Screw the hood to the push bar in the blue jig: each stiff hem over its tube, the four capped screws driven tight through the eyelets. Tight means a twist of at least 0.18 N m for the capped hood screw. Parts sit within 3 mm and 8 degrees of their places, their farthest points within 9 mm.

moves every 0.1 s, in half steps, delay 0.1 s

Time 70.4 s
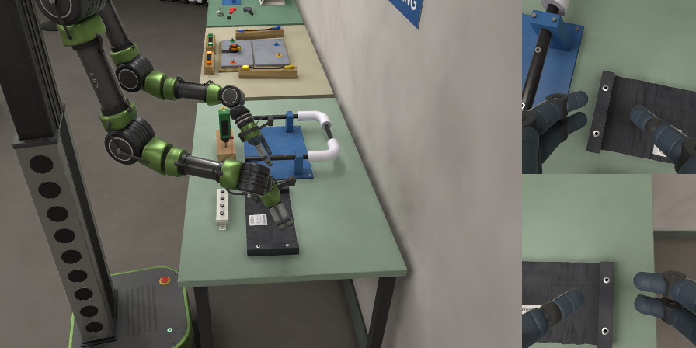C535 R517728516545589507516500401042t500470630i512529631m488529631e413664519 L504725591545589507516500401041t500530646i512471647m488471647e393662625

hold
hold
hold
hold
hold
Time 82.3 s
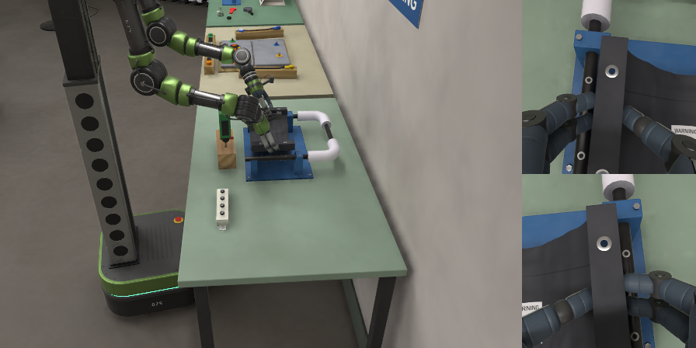C535 R512738629545589502506499400021t500481629i512519630m488519630e405665625 L507734697546589502505500400020t500518645i512480646m488480646e399661729

R498510476 L494508530
R497516471 L492514533500498500500
R498522476 L494520530
R497526484 L494526521
R498530493 L498530512
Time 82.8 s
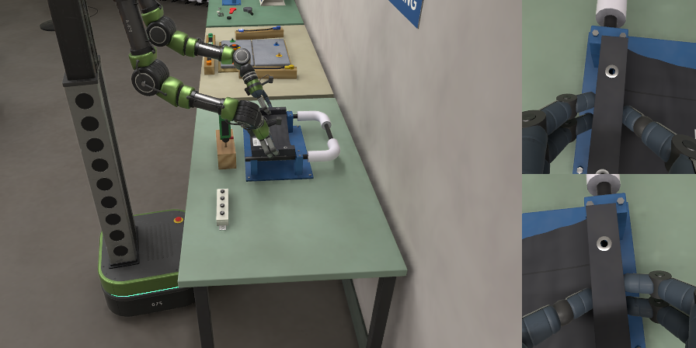C535 R512742624545589502505500400021t500481629i512519630m488519630e407665624 L506738703546589502506500400020t500518645i512480646m488480646e398661730

R497530497 L498532506
R498526499 L497530501
R497520501 L497524501
R497514501 L498516499
R497510501 L498510499
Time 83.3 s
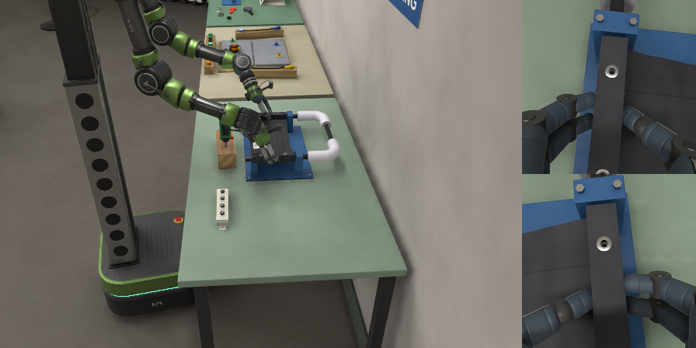C535 R512747624545589502505500400021t500481629i512519630m488519630e409665623 L506744703546589503506500400020t500518645i512481646m488481646e401660730

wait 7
Rt500506497i500494497m500494497 Lt500491497i500509497m500509497
Rt500502499i500498499m500498499 Lt500497499i500503499m500503499
Rt500499500i500501500m500501500 Lt500501500i500499500m500499500
Rt500498500i500502500m500502500 Lt500502500i500498500m500498500
Rt500497500i500503500m500503500 Lt500503500i500497500m500497500
Rt500496500i500504500m500504500 Lt500505500i500496500m500496500
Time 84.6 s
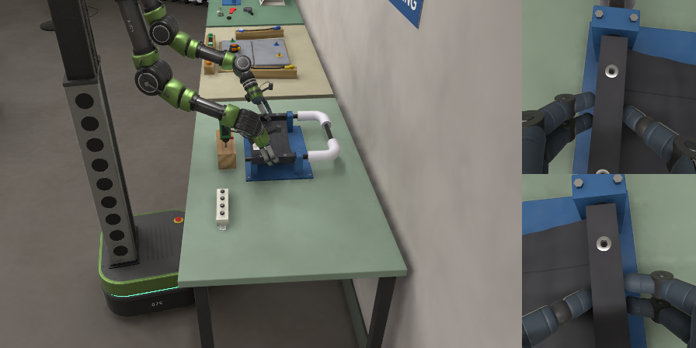C535 R512748624545589502505499400025t500479629i512521630m488521630e410664623 L506745703546589503506500400025t500520645i512478646m488479646e401660730

Rt500495500i500504500m500504500 Lt500509500i500492500m500492500
Li500494500m500494500
hold
hold
R497496501 L497496501
R497486501 L497486501
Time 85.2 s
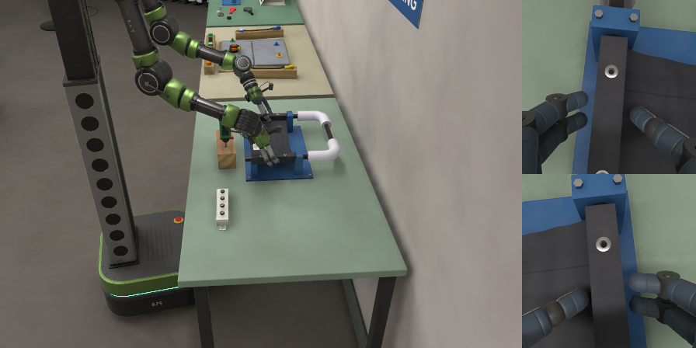C535 R512748624545589502505499400034t500474629i512525630m488525630e410664623 L506745703546589503506500400041t500530645i512471646m488471646e401660730

R497472501 L497472501
R498450499 L497450501
R495436496500504500500 L497432503
R480434484502512505500 L495420513498500499500
R461446471505524510500 L494420530496500501500
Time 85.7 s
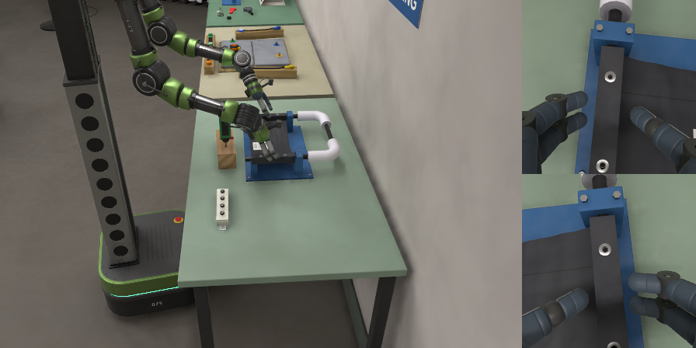C535 R512742623545589502505500400035t500474629i512525630m488525630e407665624 L506738703546589503506500400041t500530645i512471646m488471646e398661730

R446468460508534513500 L490430558490500499500
R438486453509540516500 L484446586485500499500
R434496447511542517500 L478462609484498498500
R432500446510542519500 L476472621481500500500
R432500446510542519500 L476478625481500500500
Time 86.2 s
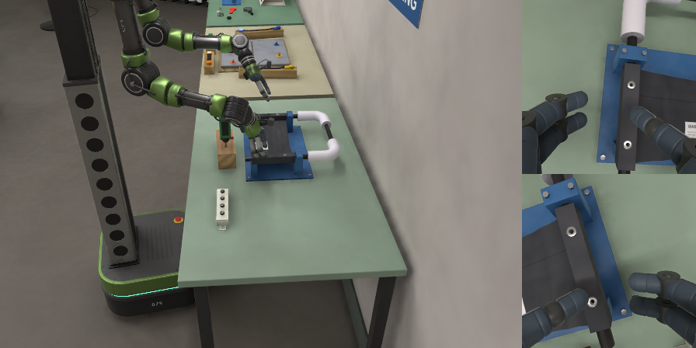C535 R500735614535594497478505403035t500474629i512525630m488525630e395666626 L504724718546589495506491401041t500530645i512471646m488471646e391663736

R433500444508542518500 L476478625482500498500
R433502444508544518500 L476480625482500498500
R433502444508544518500 L475480625482500498500
R431502443510544519500 L476480625479500499500
R433500444510544519500 L476480625479500499500
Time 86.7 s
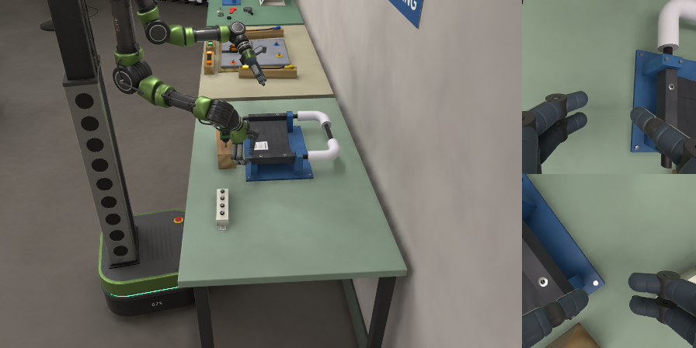C535 R487736603522597496451507413035t500474629i512525630m488525630e390666629 L500720742547587483506478403041t500530645i512471646m488471646e391663742

R431502443510544520500 L476480625481500500500
R434506442508542520500 L476480625481500500500
R433522444508542518500 L476480625481500500500
R440542449508538518500 L475480623481498500500
R452564462506530513500 L476480615483498500500
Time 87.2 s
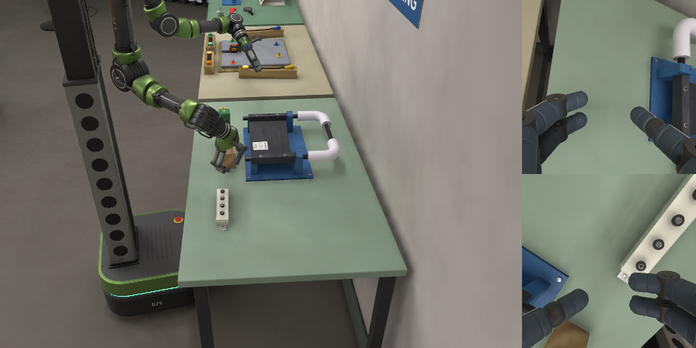C535 R472737591508600499425505434035t500474629i512525630m488525630e387665632 L496716769547583470505463407041t500530645i512471646m488471646e398659754

R471574475503518510500 L478482603485500499500
R483568488 L483486577489500500500
R494548494499504502500 L488490551492500499500
R497526497 L493494525
hold
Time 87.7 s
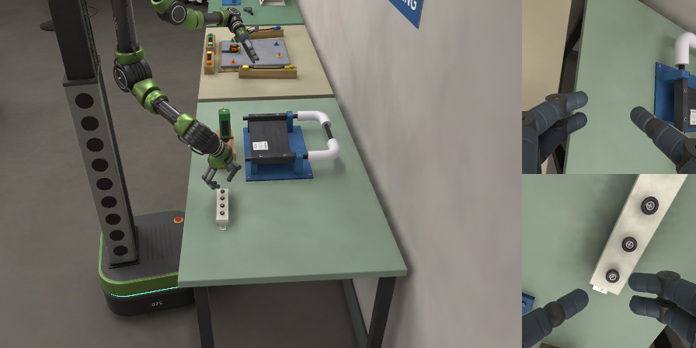C535 R466750586501600501417502445035t500474629i512525630m488525630e390666631 L492713789548579462506454412041t500530645i512471646m488471646e404652768

hold
L498498499
hold
hold
hold
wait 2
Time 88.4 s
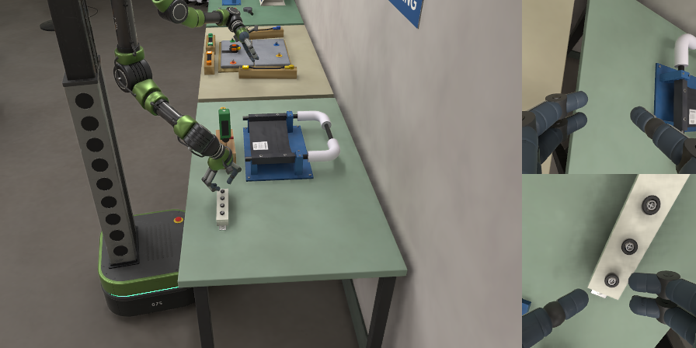C535 R465752586501600501416502445035t500474629i512525630m488525630e390666631 L492713790548579461506453412041t500530645i512471646m488471646e405651770

R499500497 L499498497
hold
hold
R501500498 L499500497
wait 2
R498500499
Rt500504500i500495500m500495500
R498502499
R498506499
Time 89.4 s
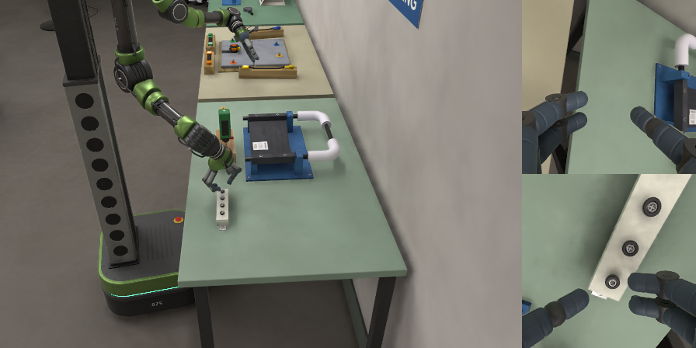C535 R466752586501600501416502445031t500475629i512523630m488523630e391666630 L492713790548579461506453412041t500530645i512471646m488471646e405651770

R498508499t500504500i500497500m500497500
R498510499t500501500i500499500m500499500
R498512499t500505498i500496499m500496499
R499514497t500501500i500499500m500499500
R499518497t500505498i500496498m500496498
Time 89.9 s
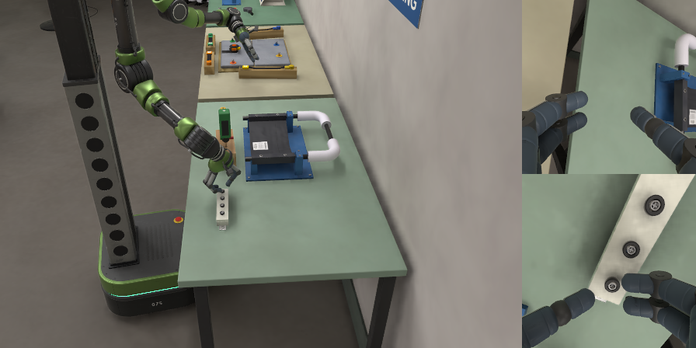C535 R466754586501600501416502445021t500480628i512518630m488518630e391666630 L492713790548579461506453412041t500530645i512471646m488471646e405651770

R499522497t500500501i500499500m500499500
R498520499i500501501m500501501
R498518499t500498502
hold
hold
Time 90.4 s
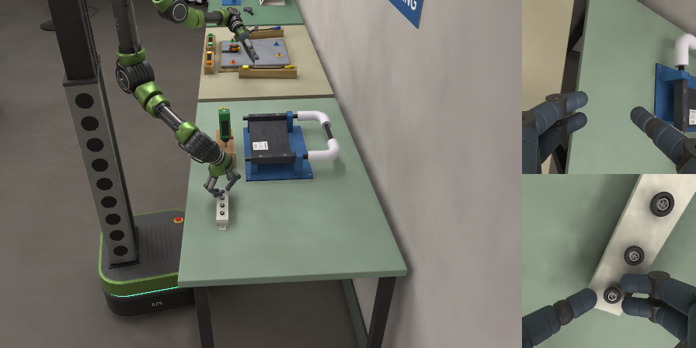C535 R466758586501600501416502445021t500481629i512518631m488518631e392666629 L492713790548579461506453412041t500530645i512471646m488471646e405651770

hold
Rt500505500i500495500m500495500
hold
Ri500495500m500495500
Rt500505500i500495500m500495500
Rt500501500i500499500m500499500
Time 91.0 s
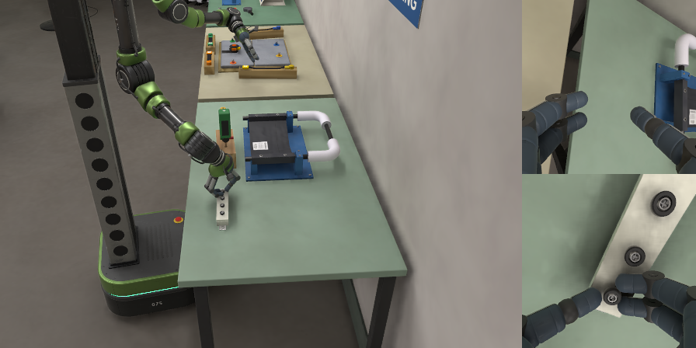C535 R466758586501600501416502445012t500485629i512514631m488514631e393666628 L492713790548579461506453412041t500530645i512471646m488471646e405651770

Rt500502499i500498499m500498499
R498502499t500502499i500498499m500498499
R498504499
R500506500
Rt500501500
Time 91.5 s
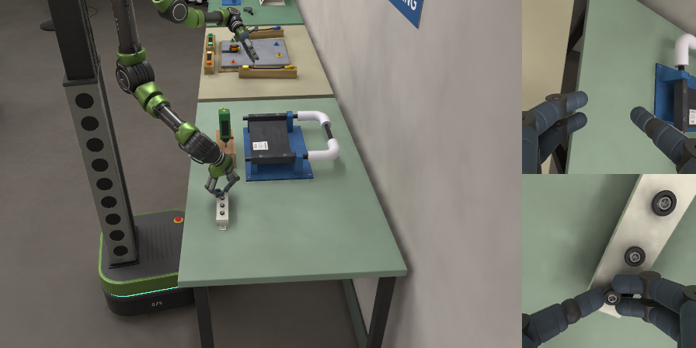C535 R466759586501600501416502445007t500488628i512511630m488512630e393666628 L492713790548579461506453412041t500530645i512471646m488471646e405651770

R498504499
R498496499
R498488499
R498478499
R499470497
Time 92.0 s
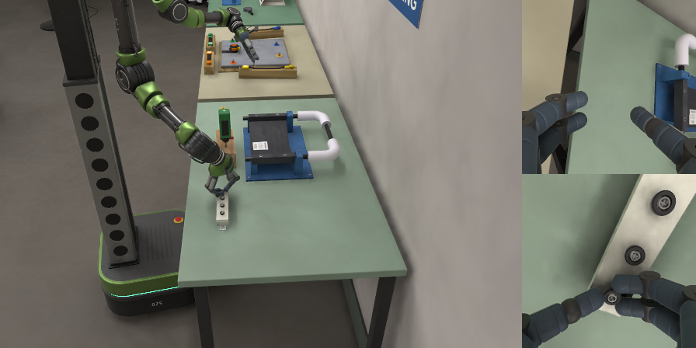C535 R466757586501600501416502445007t500487629i512511630m488512630e392666629 L492713790548579461506453412041t500530645i512471646m488471646e405651770

R498458499
R498446499
R500426500
R504414506500498500500
R521414524500492500500
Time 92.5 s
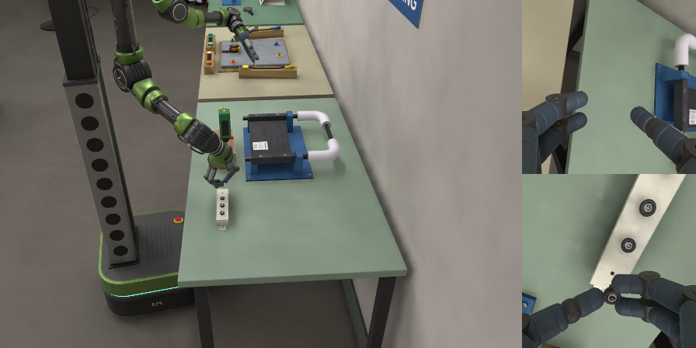C535 R466747586501600501416502445007t500488629i512511630m488512630e390666631 L492713790548579461506453412041t500530645i512471646m488471646e405651770

R541426546500486500500
R560452570502480501500
R573474586502478501500
R581488595502476501500
R585494596501474498500
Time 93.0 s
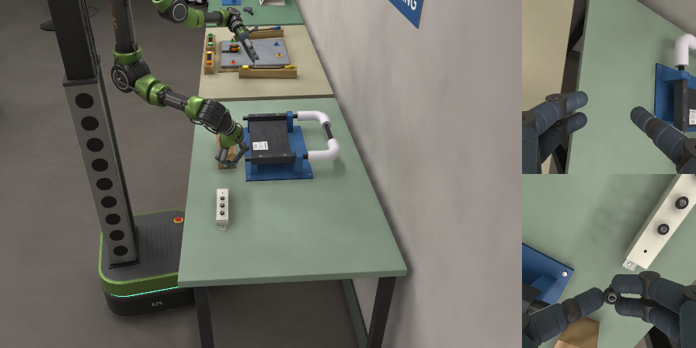C535 R479735600501600501425501434007t500488629i512511630m488512630e390666629 L492713790548579461506453412041t500530645i512471646m488471646e405651770

R582496597501474498500
R581496595501476498500
R572496585503478499500
R561498573503482499500
R543498552503486499500
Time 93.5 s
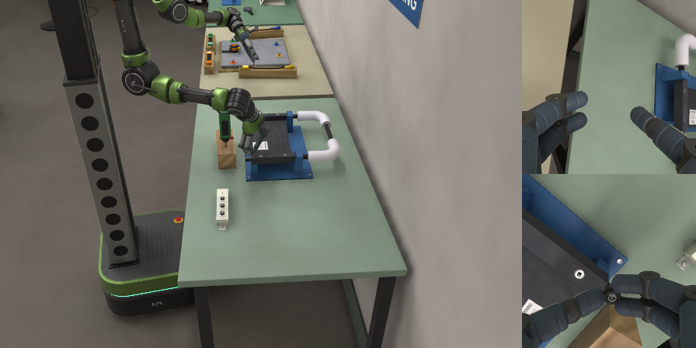C535 R494734618501600501436501423007t500488629i512511630m488512630e398666626 L492713790548579461506453412041t500530645i512471646m488471646e405651769

R528498534501490498500
R514498515
hold
hold
hold
hold
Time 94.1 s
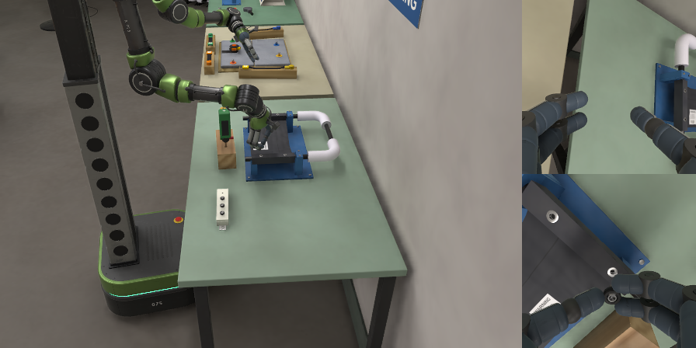C535 R499734624501600501440502420007t500488629i512511630m488512630e404665625 L492713790548579461506453412041t500530645i512471646m488471646e405651769

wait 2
R499510497
R499522497
R497532497
R499534497
R499530497
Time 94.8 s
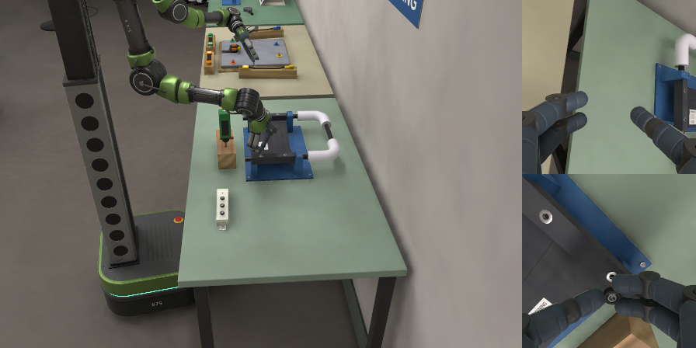C535 R499739624501600501440502420007t500488629i512511630m488512630e405665625 L492713790548579461506453412041t500530645i512471646m488471646e405651769

R499524497
R499516497
R498512499
R498510499
R498508499
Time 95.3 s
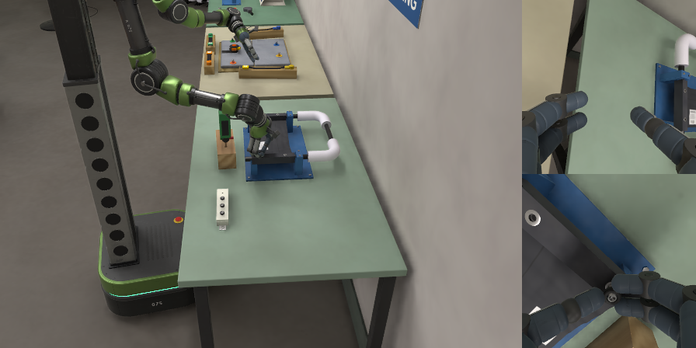C535 R499743623501600501440502420007t500488629i512511630m488512630e406665625 L492713790548579461506453412041t500530645i512471646m488471646e405651769

hold
hold
hold
hold
Rm500499500
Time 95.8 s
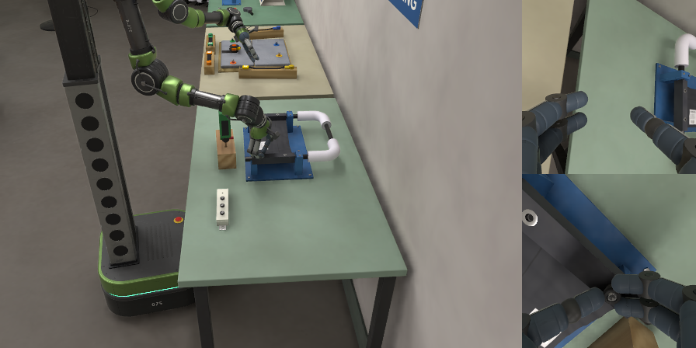C535 R499743623501600501440502420007t500488629i512511630m488511630e406665625 L492713790548579461506453412041t500530645i512471646m488471646e405651769

Rt500499500i500501500m500501500
Rt500498500i500502500m500503500
Rt500496500i500504500m500504500
Rt500495500i500505500m500505500
Rt500495500i500506500m500505500
